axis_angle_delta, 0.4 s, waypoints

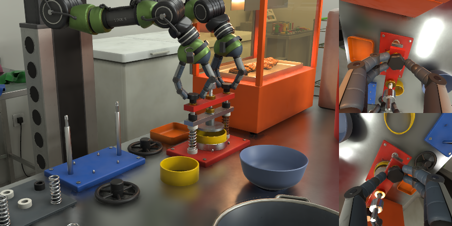R 571 -28 200, -1 0 -100, -81 -58 1, 32, tips 0 -27 145, 12 22 146, -12 22 146. L 569 143 198, -1 0 -100, 100 10 -1, 29, tips 0 26 145, 12 -19 146, -12 -20 146. Base. Camera 1282 -932 488, -63 72 -29, 75 66 0

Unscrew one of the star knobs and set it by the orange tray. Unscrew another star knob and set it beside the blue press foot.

right position: 0.0 0.1 0.0; rotation: 0.01 -0.02 1.00 22.6; gripper: 1.3; thumb: 0.0 1.7 -0.5; index: 0.0 -1.1 -0.4; middle: 0.0 -1.1 -0.3
left position: 0.0 0.0 0.1; rotation: 0.00 -0.01 1.00 22.6; gripper: 1.3; thumb: 0.0 -1.6 -0.5; index: 0.0 1.1 -0.3; middle: 0.0 1.0 -0.3
base: 0.0 0.0 0.0
